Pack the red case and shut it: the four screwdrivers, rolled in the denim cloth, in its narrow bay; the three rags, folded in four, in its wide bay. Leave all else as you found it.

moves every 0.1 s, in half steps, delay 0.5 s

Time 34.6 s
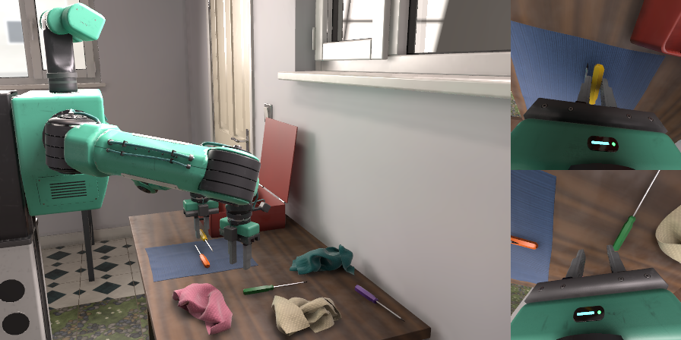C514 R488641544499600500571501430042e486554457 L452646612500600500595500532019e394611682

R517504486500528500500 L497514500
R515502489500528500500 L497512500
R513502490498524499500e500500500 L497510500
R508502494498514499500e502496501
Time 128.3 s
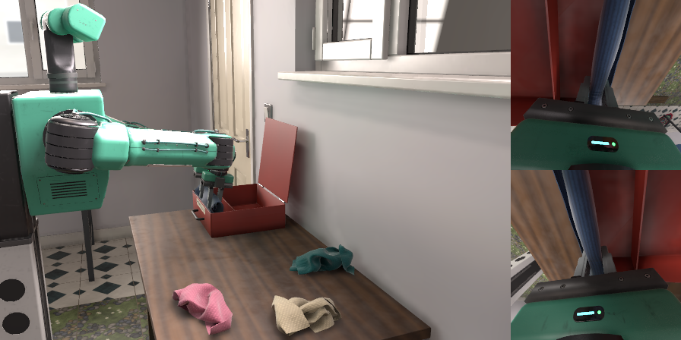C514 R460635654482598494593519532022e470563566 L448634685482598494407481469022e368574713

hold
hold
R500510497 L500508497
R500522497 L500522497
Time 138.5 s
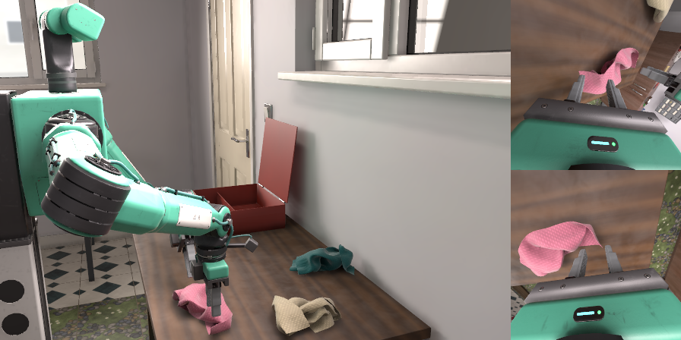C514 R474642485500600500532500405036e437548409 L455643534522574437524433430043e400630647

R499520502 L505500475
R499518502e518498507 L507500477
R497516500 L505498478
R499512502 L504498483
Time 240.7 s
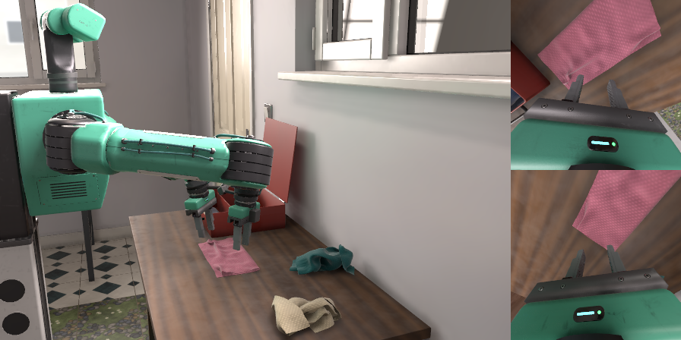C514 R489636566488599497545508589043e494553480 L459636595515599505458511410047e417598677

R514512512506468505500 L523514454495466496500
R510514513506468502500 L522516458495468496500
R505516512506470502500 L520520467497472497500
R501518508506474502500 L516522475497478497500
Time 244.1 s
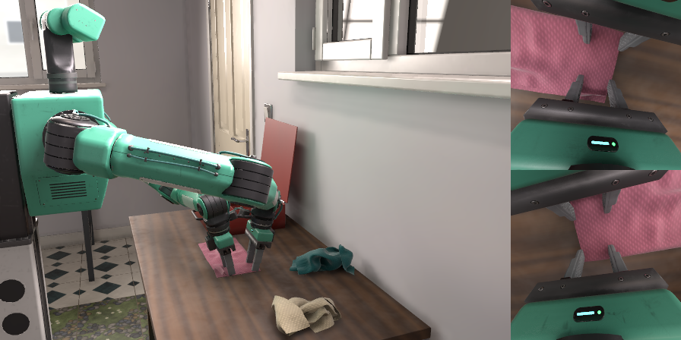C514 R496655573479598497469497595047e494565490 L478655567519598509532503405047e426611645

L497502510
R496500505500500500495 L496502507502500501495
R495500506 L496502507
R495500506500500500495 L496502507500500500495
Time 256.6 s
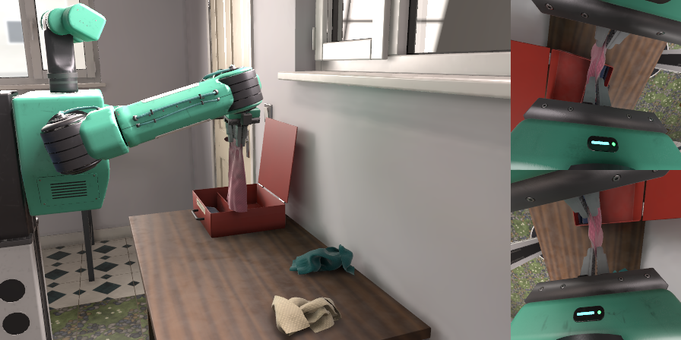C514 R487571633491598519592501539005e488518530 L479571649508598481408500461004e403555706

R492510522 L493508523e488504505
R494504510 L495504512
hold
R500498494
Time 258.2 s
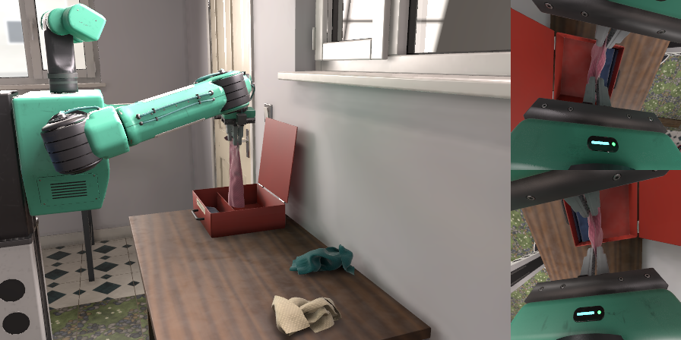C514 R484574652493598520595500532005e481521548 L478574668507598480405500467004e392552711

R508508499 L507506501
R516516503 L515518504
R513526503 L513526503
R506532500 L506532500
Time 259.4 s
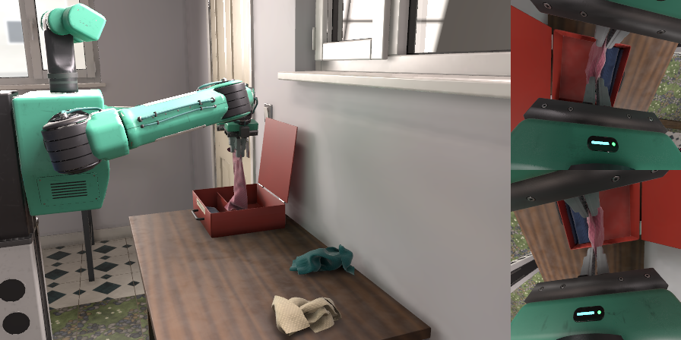C514 R486586653493598520595500533005e482526549 L479586669507598480405500468004e392556711

R545546512507502480500e496522515 L545546515508500481500
R545546512507502480500e494522516 L544546513508500478500
R545546512508500478500 L544546513509500477500
R542544512508500475500 L542544515509500477500
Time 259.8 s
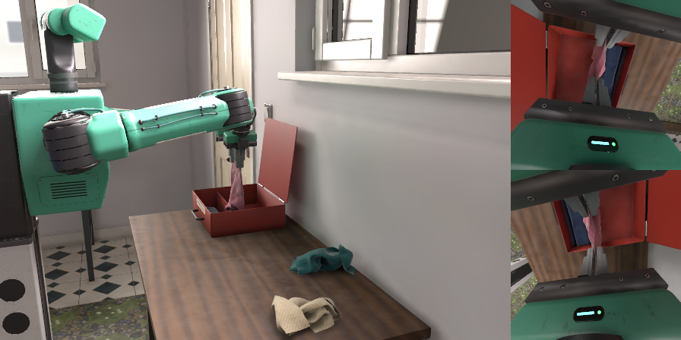C514 R486596653495598521595498532005e483531549 L480596669509598481405502468004e389560711

R541542511507500477500 L541542514508500478500
R541540511507500480500 L539542512508500478500e502518494
R540538508507500480495 L538538511508500478500
R538536508507500480500 L535536511508500481500
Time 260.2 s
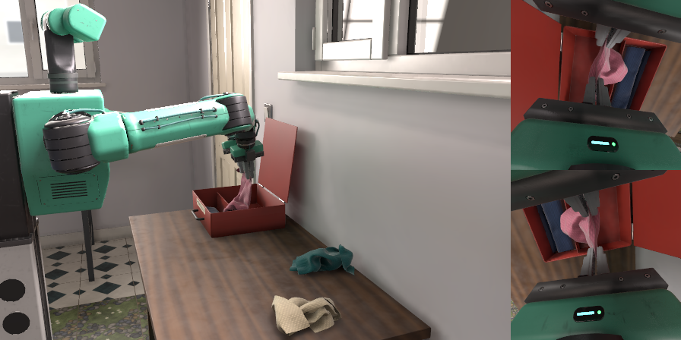C514 R496607656509596525593483531005e482535551 L489607673523596486407518468004e389565711

R535534508506500481500 L535534511507500482500
R533532507507500482500 L533532510507500482500
R533530507506502484500e486522520 L531530510506500484500
R532528506506502484500e485524521 L529528509506500484500
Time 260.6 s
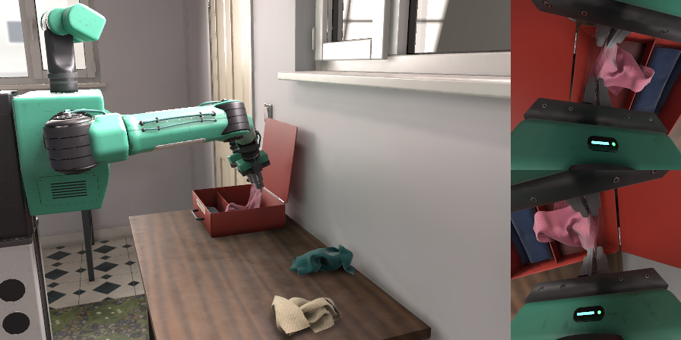C514 R505617660525592530589466531005e481540553 L499617676538592491411534470004e389570710

R529522506504500485500e490536515 L528524510506498484500
R526518504503500487500e492542506 L523522507506498487500
R516510500e493532505 L513510503
R505502497 L503500500
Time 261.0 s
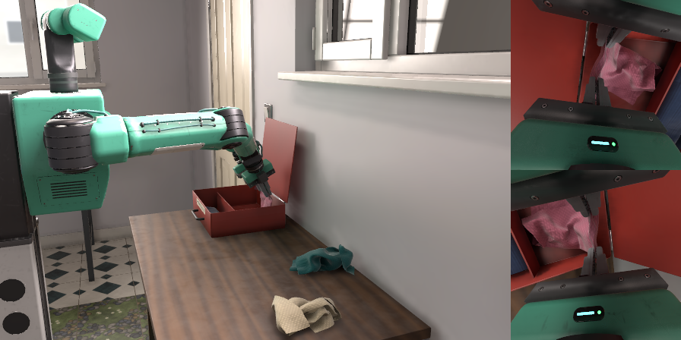C514 R513626662536586535584453529004e479545556 L506625678550587495416547472004e389574708

hold
R498496496501500498500
hold
hold
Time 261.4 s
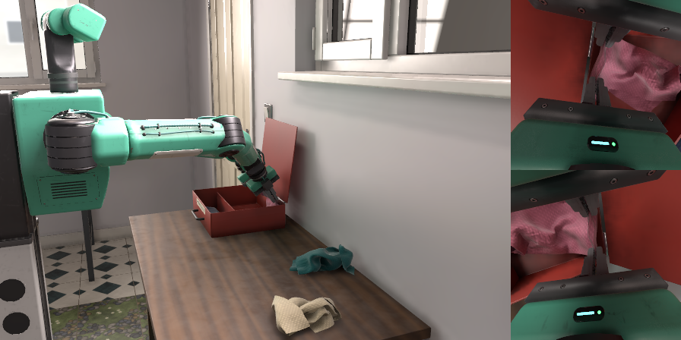C514 R519631664544582537579445527004e478551558 L512631680558581498421555473004e390578706

R490476494498502506500 L491476495498500506500
R479454490496502515500 L481454492496500515500
R473444485493500518500 L472442490496500517500
R470446485492500519500 L469444487494500519500
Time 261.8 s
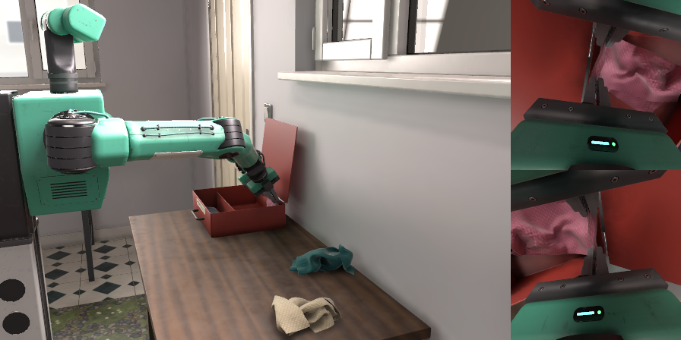C514 R519631664545581538578444527004e478552558 L512631680558581498421556473004e390579706

R468442486493500520500 L468442486493500520500
R465442486493500520500e504472493 L465442486493500520500e510484501
R462440483493500520500e502470494 L462438486493500520500e509466505
R457438482493500520500e502472494 L456436484492500522500
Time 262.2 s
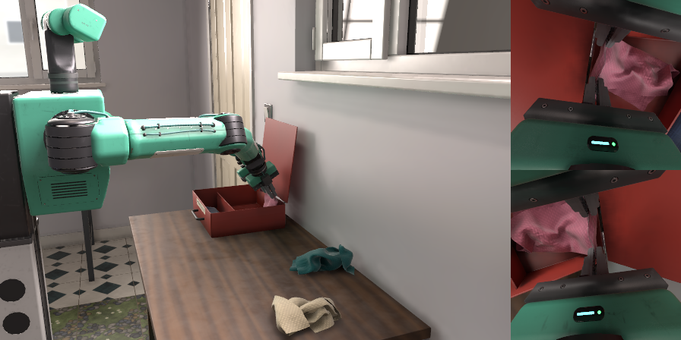C514 R517625663539585535582450528004e479549557 L510625680553585496418550472004e391576707

R453438481492500522500 L453434481492500522500
R451440480492500522500 L451436480493502523500
R451446480493500520500 L450444481495502522500
R451456480493500518500 L451454480494500519500
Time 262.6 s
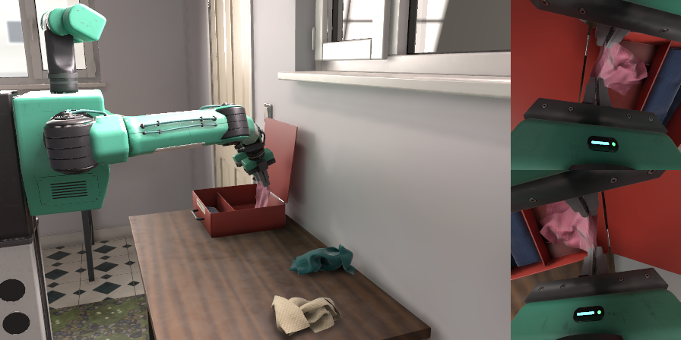C514 R509613661526592531589465530004e481543554 L503613677539592492411535470004e391571708

R455466483494500516500 L455464483494500516500
R458476485496500515500 L456474484494500516500
R460484485495500512500e500494497 L460482485497500513500
R463488485497500510500e500492500 L465486486497500510500
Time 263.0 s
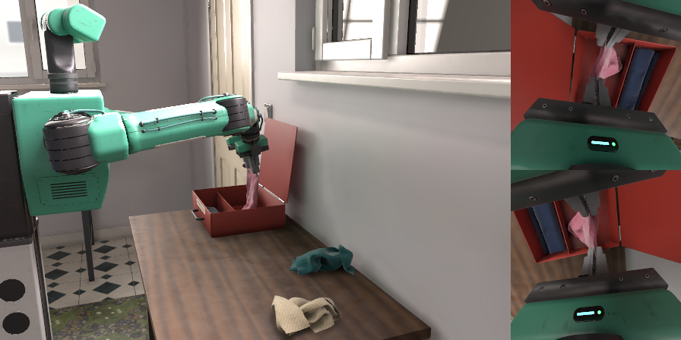C514 R499600657511596526593481531004e482536551 L493600674524596486407519469004e392563710

R466490484498500509500 L465490486498500509500
R470494485498500506500 L469492487498500506500
R484496491497500503500 L482494493499500504500
hold
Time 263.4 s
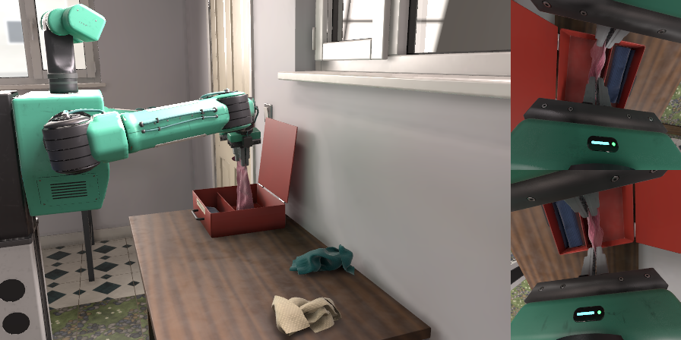C514 R490593654499598522595493532004e483533549 L483593671513598483405507468004e390560711

R500498497 L500498497
hold
hold
hold
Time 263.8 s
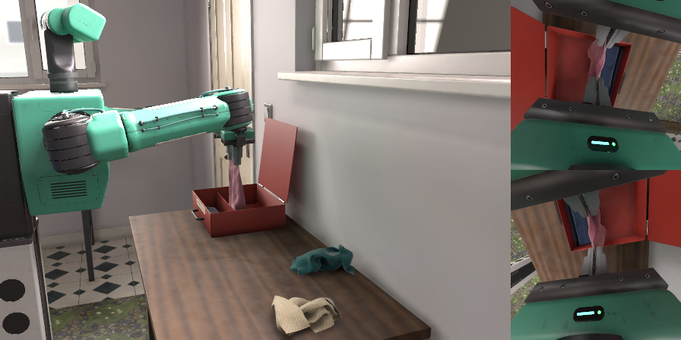C514 R483592652494598520595499532004e483532548 L476591668508598481405501468004e388559712

hold
hold
hold
hold
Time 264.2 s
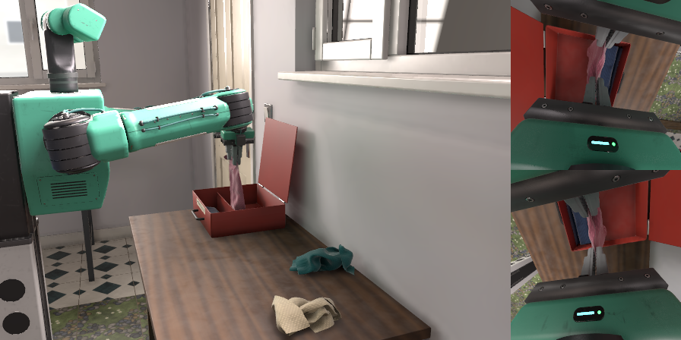C514 R483592652494598520595500532004e483532548 L476592668507598481405500468004e388559712

hold
hold
hold
hold
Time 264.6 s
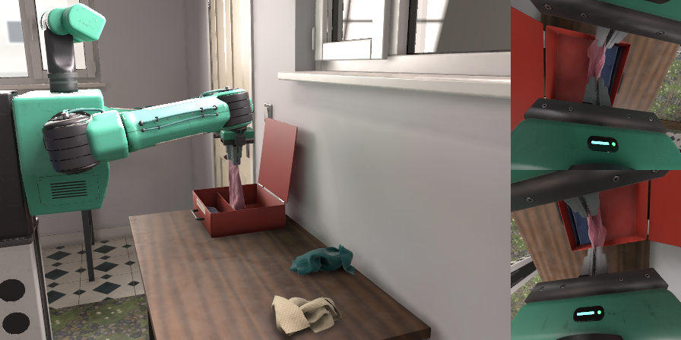C514 R483592652494598520595500532004e483532548 L476591668507598481405500468004e388559712

R503508497 L503510500
R508520499501500498500 L509520502501500498500
R514524502503500497500 L513524503501500496500
R517522504501500496500 L517522504501500496500
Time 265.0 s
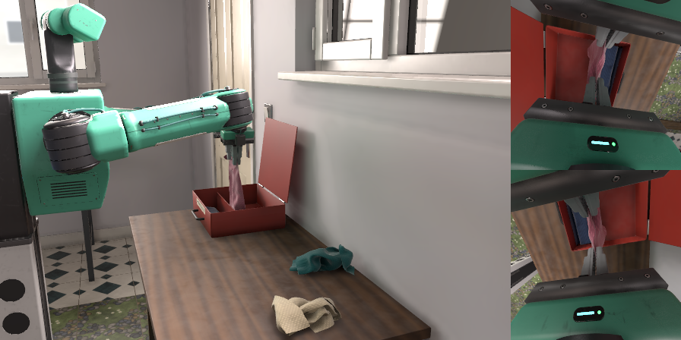C514 R483592652494598520595500532004e483532548 L476591668507598481405500468004e388559712

R526520506501500493500 L526520506502500494500e512504495
R533518507503500490500 L533518510505500491500
R536516510505500488500 L538516511505500488500
R541516511505500488500 L541516511506500487500
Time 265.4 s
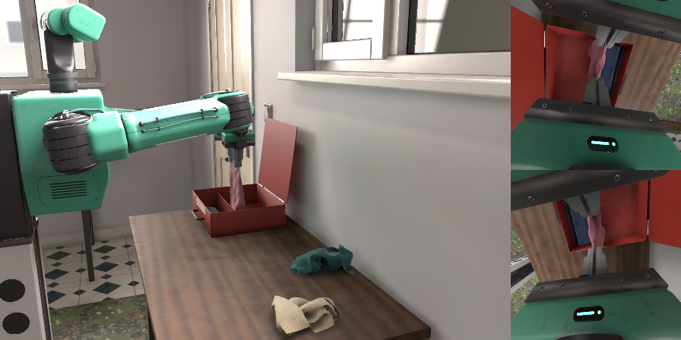C514 R485595652495598520595499532004e483533548 L478595669508598481405501468004e388560712

R543518511504500485500 L541516514504500485500
R543518511504500485500e490506518 L541518514504500485500
R545520512506500484500e491512516 L544520513506500484500
R545520512506500484500e491518516 L544522513506500484500
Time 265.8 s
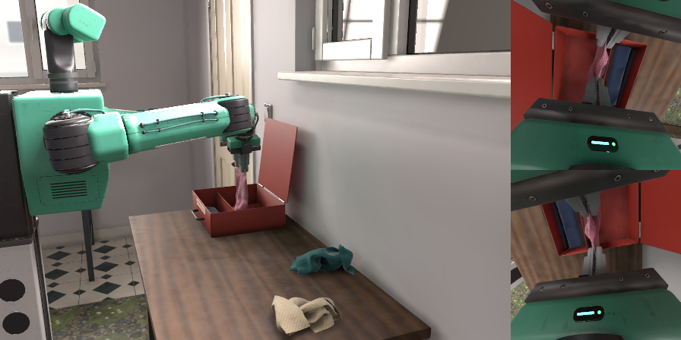C514 R491600655500598522594492532004e483536550 L484600671513598483405507468004e390561711

R543522511506500484500 L544522513507498482500
R543524511506500481500 L544524513507498482500
R545528512507500480500 L544528513508500481500
R542530512507500480500 L541530514508500481500
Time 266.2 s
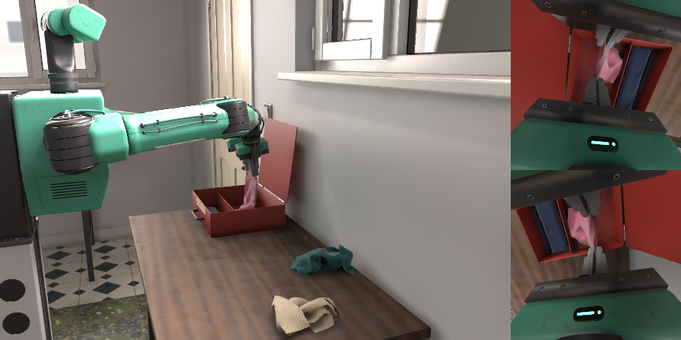C514 R501604658510596525593482532004e482538552 L494604674523596486407518469004e392564709

R536532510507502480500 L535532511507500480500
R530534507507502480500 L531534510507500480500
R519534503506500484500e491518514 L519534506507500482500
R508536499504500485500 L509536502506498487500
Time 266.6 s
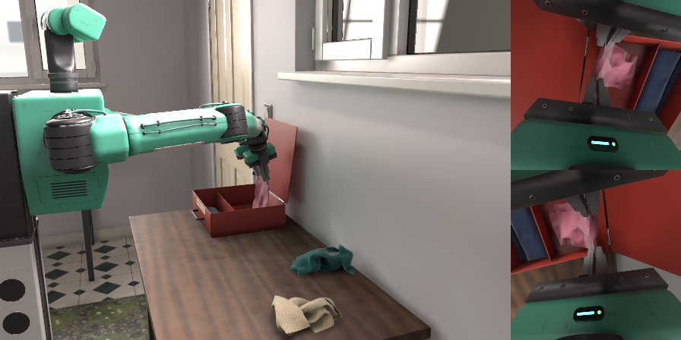C514 R511610661522593530590469531004e480542555 L505610678536593490410531470004e395567708

R504534498505500488500 L503536500505498488500
R501538496503500490500 L501536498505500488500
R501536496503500490500 L500536497503500490500
R498534496502500491500 L498532499502500491500
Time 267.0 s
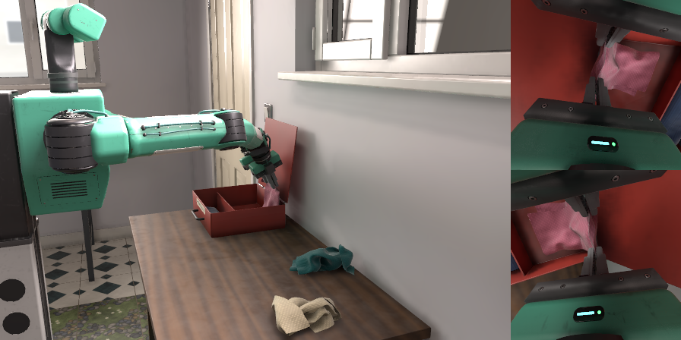C514 R519618664535587534584455529004e479546557 L512618681549587494415545472004e395572706

R498518496 L497518500
L498504499501500498500
R498498496
L498496499
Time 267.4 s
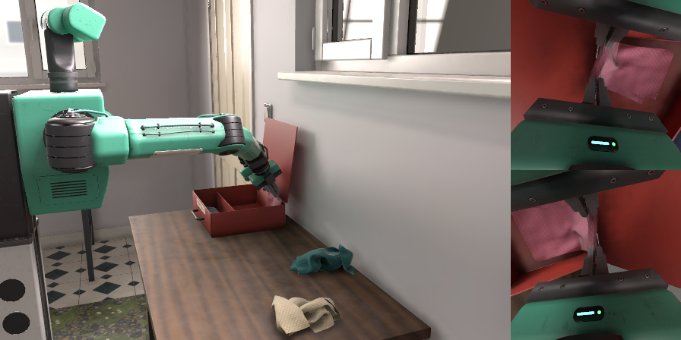C514 R520627664543583536580447527004e478550558 L514627681556583497420553473004e392577706

hold
R494498495 L494498498502500501500
R481500492498500506500 L481500494499500507500
R469504487496500515500 L469502490497500513500e500490506
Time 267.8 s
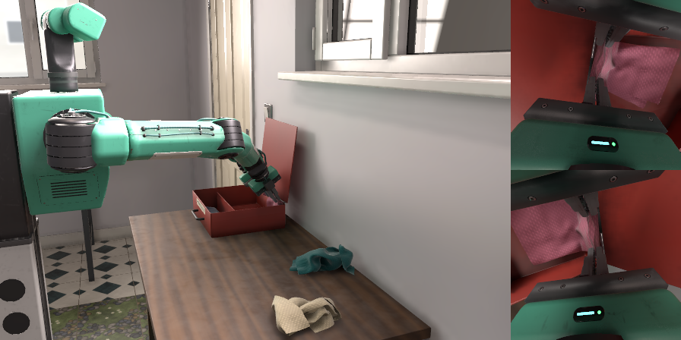C514 R520631665545581537579444527004e477552559 L514631681559581497421556473004e391579705

R466506484494502516500 L466506487494500516500
R465510486494500519500e499508502 L465510486494500519500
R465514486493500520500 L463514487493500520500
R465518486492500522500 L463518487493500523500
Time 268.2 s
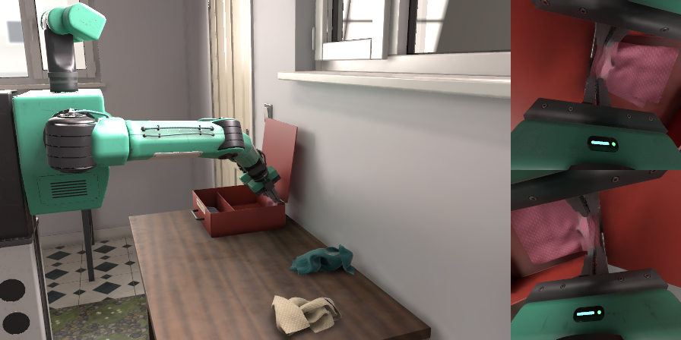C514 R520631664544582537579445527004e477553558 L513631681557582497421555474004e391579705

R465524486492500525500 L465524489492500525500
R466528487491500526500 L468528489491500526500
R469528487492500525500 L468530489491500526500
R471526488493500523500 L469528490493500523500
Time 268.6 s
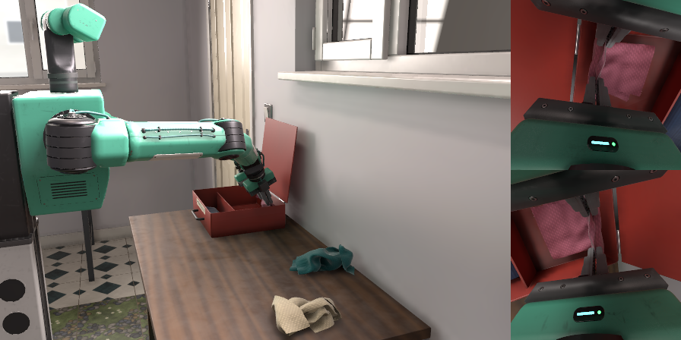C514 R512633662533588533586457529004e478553557 L506633678546588494414543471004e390577707

R473524488493500520500 L472526490495500522500
R473524488493500518500 L475522489494500519500
R477520491494500516500 L479520490496500517500
R482518493496500515500 L482518493496500515500
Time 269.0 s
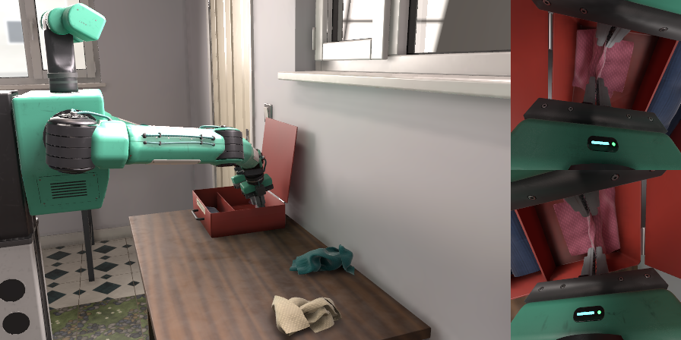C514 R505640660515595527592476531004e477558557 L498639676529595487408524469004e391577706

R491516495497500510500 L490516494497500510500
R497514495 L497514497
R503510497499500502500 L503512500500500503500
R504506498499500502500 L504508498500500503500
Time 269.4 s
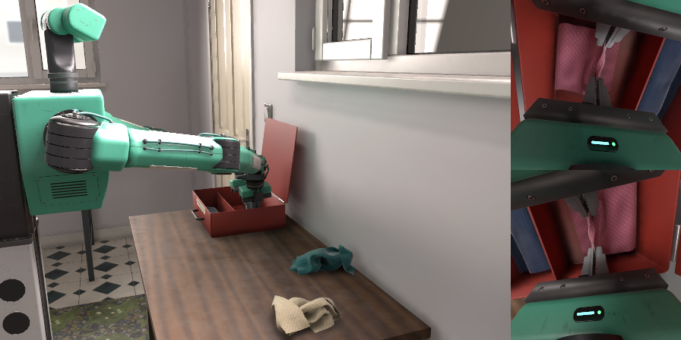C514 R499646658500597522594492532004e475565559 L493645674514597483406508468004e394579704

hold
R498498496
L498498499
hold
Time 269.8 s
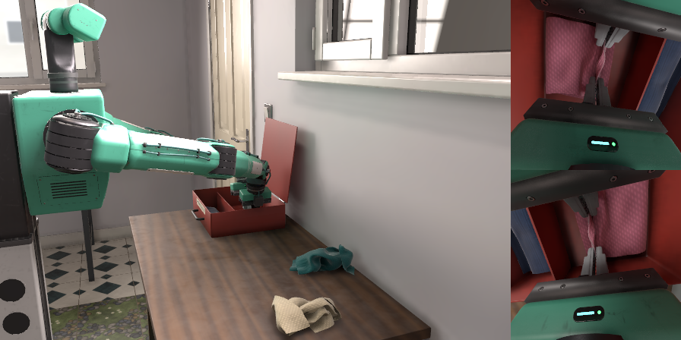C514 R498650657494598520595499532004e472569561 L491649674508598481405501468004e396581703

hold
hold
R500496494 L500496497
R499496492
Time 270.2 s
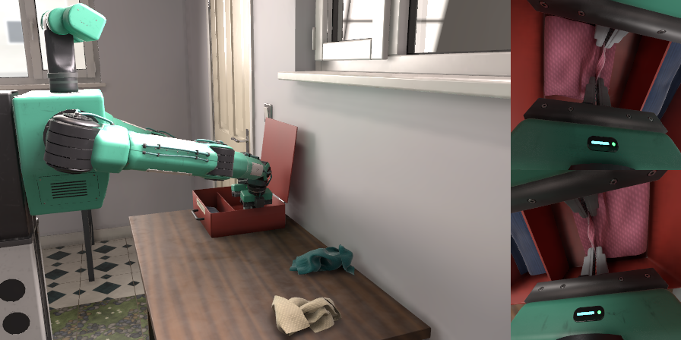C514 R499651658494598520595500532004e470570563 L492650674507598481405500468004e397581702

L500496497
hold
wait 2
R497496495500500500510 L497498497500500500510
R494496495 L494498498500500500509
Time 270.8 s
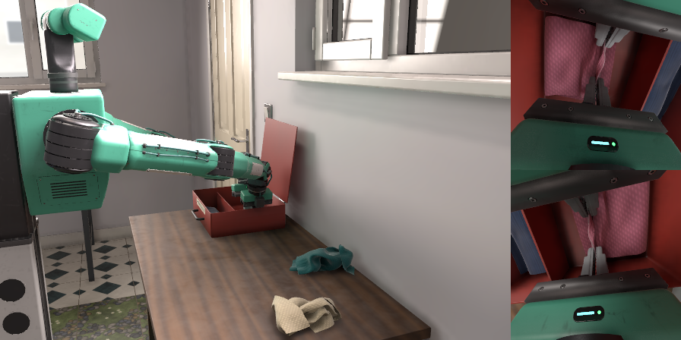C514 R499651657494598520595500532004e471570562 L492650674507598480405500468004e397581702

R494498495 L493496496
R491498495500500500508 L494496495500500500508
R490498494 L491498495
R488496492500500500510 L490498494500500500517
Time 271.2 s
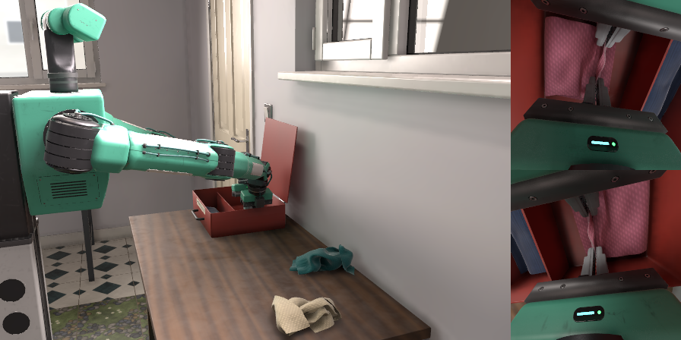C514 R499651657493598520595500532004e471570562 L492650674507598480405500468005e397581702

R485496493 L488498495
R485496493500500500507e503494500 L487496494500500500508
R487494494 L488496495
R491486495 L491492495
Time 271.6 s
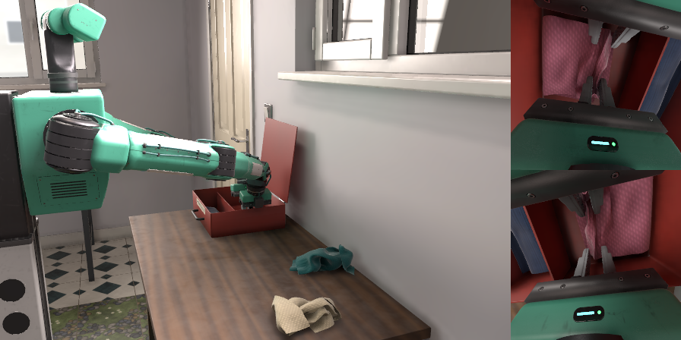C514 R498651657494598520595500532022e472570561 L491650674507598480405500468021e397581702

R494466495 L494472495
R495446496 L495450496e501476508
R498436493 L496438499
R498432487500500500504 L494434500500500500504
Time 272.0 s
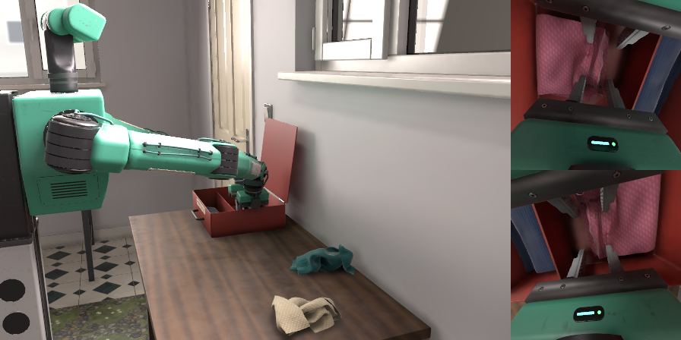C514 R495650656494598519595500532038e473568560 L489650673507598480405500468039e395581703

R498430480 L492434504
R500430472e524456468 L488428511
R500430466e524454468 L484428516
R502434467e520460464 L484434516
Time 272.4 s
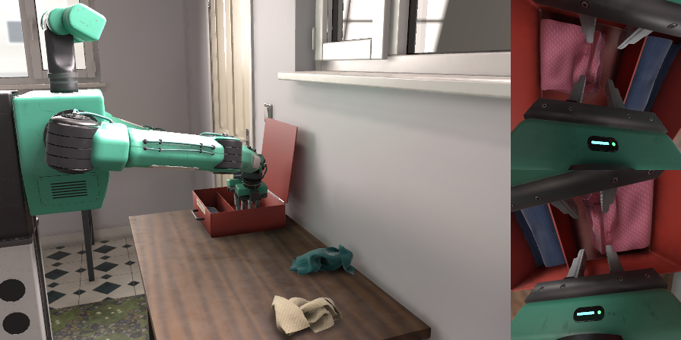C514 R494642655494598520595500532038e476564557 L488643673507598480405500468039e393579705

R501458477 L489460509
L496486502
hold
hold
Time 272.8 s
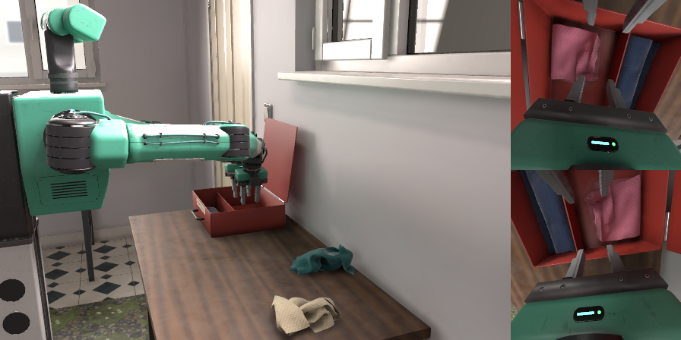C514 R495627651494598520595500532042e482554551 L486628675507598480405500468043e391573708

hold
hold
L497496495
hold
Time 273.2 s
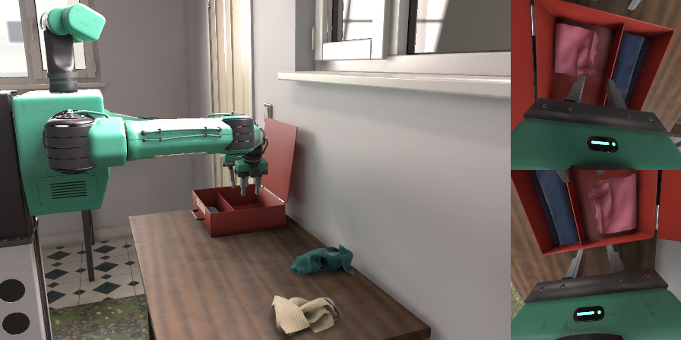C514 R495620647494598520595500532042e485548546 L484621677507598480405500468043e389569709

hold
hold
R507490482498500499500 L502502494502490501503
R516484466 L508506491505478504505
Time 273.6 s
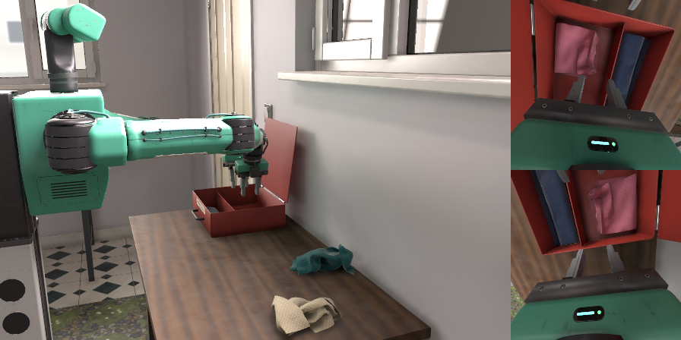C514 R495620647493598519595500532042e485548546 L484621677507598480405500468043e389569709

R521480460496500499500 L510508488503474505500
R522480458496500499500 L512508489503474505503
R522482458496500499500 L509508492505472507500
R521484457496500499500e508484478 L508510491505470507500e515502492
R523484457494500498500 L508510491505470504500
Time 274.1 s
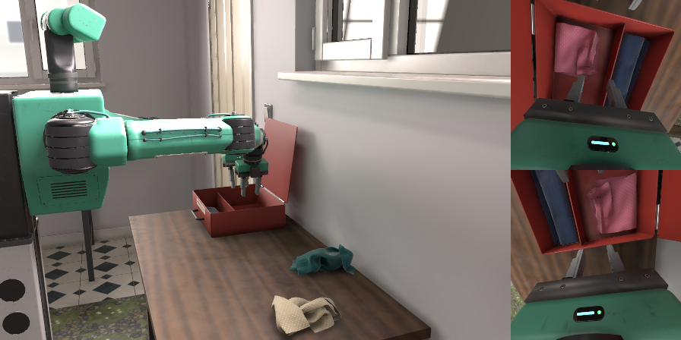C514 R495619646494598519595500532042e486548545 L484622676507598481406500465046e389569709

R523484457494500498500 L508510491503470505505
R525488455494500498500 L508512491505468507500
R526492457494500498500 L511514491505468507500
R526496457496500499500 L508514491505468507500
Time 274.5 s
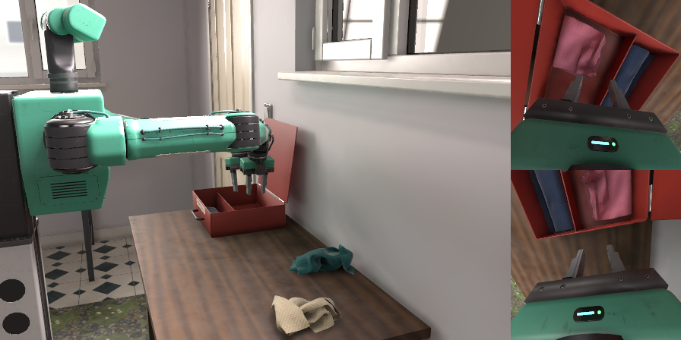C514 R500616639495598517595500532042e489545538 L486624675506599484414497449051e393571708

R528496458496500499500 L506514492505466507500
R529498456496500499500e506498481 L506514492505466504500
R529500456496500499500e504494483 L505514494503466503503
R531502458494500498500 L506516492503464503500e515506489
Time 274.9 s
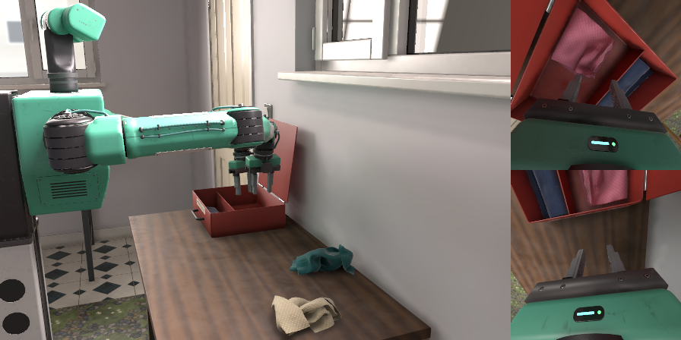C514 R506613629496599512595500532042e491541532 L489627673505599490431496427056e396572706

R531502458494500498500 L506516492503464503500
R531502458496500499500 L506516492504466501500
R529504459496500499500 L505518494503466503500
R529504462495500496500 L505516494503464503500
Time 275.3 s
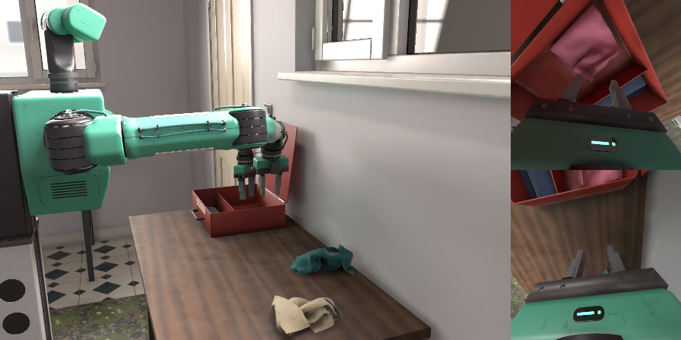C514 R513613620497600508595500532042e493541526 L491631672502600494453496412056e400574703

R525504464494500498500 L504518495503464503500
R521504466496500499500 L501520496503466503500
R519504469 L498522496503468503500
R519504471498500499500 L498526496503472500500
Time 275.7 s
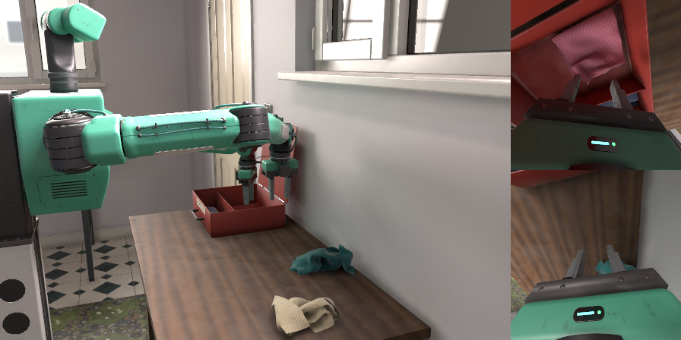C514 R520613611498600504595500532042e494539521 L493635671502600497479497402059e402575701

R516502475 L498528496501476498500
R515502476 L497528497500476500500
R515504476 L497526497500478500500
R514506478 L494520498500488500500
